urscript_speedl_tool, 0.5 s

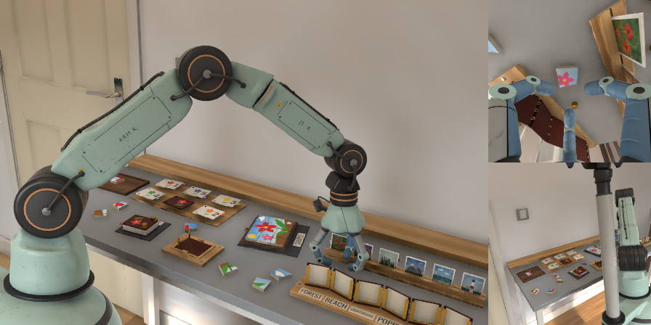R 241 590 911, 6 99 -11, 100 -6 0, 47, tips 0 -31 133, 27 15 133, -27 15 133. Base. Camera 1427, 1 36 93, 100 -3 0

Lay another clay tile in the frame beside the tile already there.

speedl(in_tool([-0.004, -0.005, 0.035, 0.00, 0.00, -0.04]), a=5)
rq_move(176)
set_thumb([0.000, 0.000, -0.002])
set_index([-0.003, 0.000, 0.000])
set_middle([0.002, -0.002, 0.000])
set_base([0.000, 0.000, 0.000])
